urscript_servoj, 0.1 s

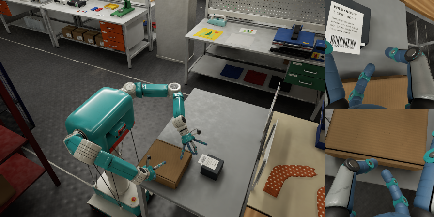R joints 128 50 -147 105 -157 -36 13, 453 -135 952, -3 66 -75, 82 -41 -40, 13, tips 0 -13 123, 94 0 111, 0 13 123, -91 0 113. L joints 80 48 -73 96 -129 47 46, 624 90 963, 67 -38 -63, 51 -38 77, 27, tips 0 20 123, 96 0 109, 0 -20 123, -95 0 110. Torso joints 397. Base. Camera 892 -790 2131, -36 66 -66, 89 46 -3
servoj([2.2273, 0.8715, -2.5612, 1.8266, -2.7332, -0.6269, 0.2183]) # right
rq_move(229) # right
set_thumb([0.000, -0.013, 0.123]) # right
set_index([0.094, 0.000, 0.111]) # right
set_middle([0.000, 0.013, 0.123]) # right
set_ring([-0.091, 0.000, 0.113]) # right
servoj([1.4045, 0.8382, -1.2827, 1.6833, -2.2469, 0.8210, 0.8079]) # left
rq_move(201) # left
set_thumb([0.000, 0.020, 0.123]) # left
set_index([0.096, 0.000, 0.109]) # left
set_middle([0.000, -0.020, 0.123]) # left
set_ring([-0.095, 0.000, 0.110]) # left
set_torso([0.397])
set_base([0.000, 0.000, 0.0000])

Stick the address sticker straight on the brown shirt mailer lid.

servoj([2.2193, 0.8503, -2.5712, 1.7815, -2.7117, -0.6557, 0.2622]) # right
rq_move(230) # right
set_index([0.096, 0.000, 0.109]) # right
set_middle([0.000, 0.012, 0.123]) # right
set_ring([-0.095, 0.000, 0.109]) # right
servoj([1.3932, 0.8411, -1.2620, 1.6677, -2.2088, 0.8970, 0.8968]) # left
set_index([0.097, 0.000, 0.108]) # left
set_ring([-0.097, 0.000, 0.108]) # left
